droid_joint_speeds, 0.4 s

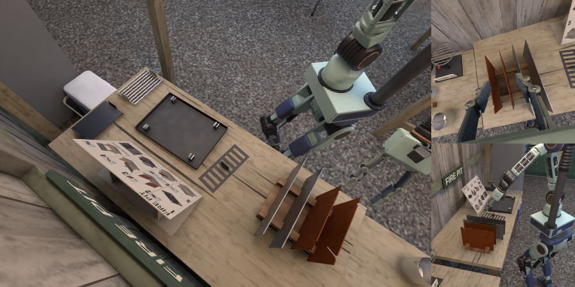R joints -13 15 72 118 -55 42 76, 227 474 345, 40 38 -83, 68 -73 0, 61. Torso joints 376. Base. Camera 689 525 906, -13 -42 -90, -98 19 6

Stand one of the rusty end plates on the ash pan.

[-0.57, 0.41, -0.56, 0.24, -0.97, -0.11, 0.91, 0.78, 0.000, 0.000, 0.000, 0.000]
